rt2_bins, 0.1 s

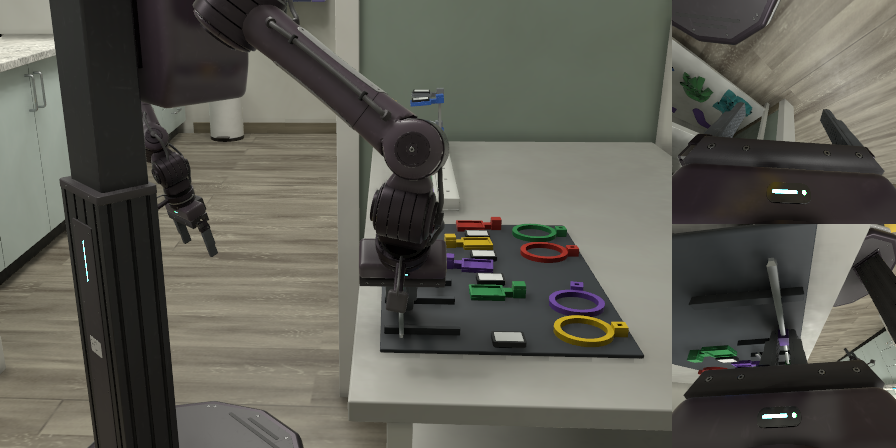R 33 -597 843, 40 41 -82, -71 70 0, 13. L 220 268 638, 30 0 -96, 0 100 0, 110. Base. Camera -684 -1293 1305, 62 72 -33, 76 -66 -1

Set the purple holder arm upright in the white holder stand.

0 128 128 128 128 128 128 254 128 128 128 128 128 128 0 128 128 128
